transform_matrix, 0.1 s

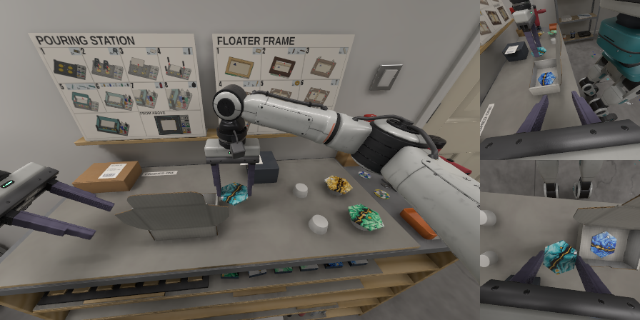R 489 -68 936, 0 -1 -100, 18 98 -1, 79. L 437 257 967, -10 -76 -64, -99 12 0, 60. Base. Head -12 35. Camera 156 -17 1290, 80 -16 -58, -20 -98 0
right matrix: -0.984 0.178 -0.004 0.489 0.178 0.984 -0.009 -0.068 0.003 -0.009 -1.000 0.936; gripper: 0.079
left matrix: -0.078 -0.992 -0.095 0.437 -0.640 0.123 -0.759 0.257 0.765 0.002 -0.645 0.967; gripper: 0.060
base: 0.000 0.000 0.000
head: -0.201 0.619

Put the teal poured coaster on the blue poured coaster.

right matrix: -0.987 0.162 -0.002 0.485 0.162 0.987 0.001 -0.019 0.002 0.001 -1.000 0.936; gripper: 0.064
left matrix: -0.078 -0.992 -0.095 0.437 -0.639 0.123 -0.759 0.257 0.765 0.002 -0.644 0.967
head: -0.200 0.619
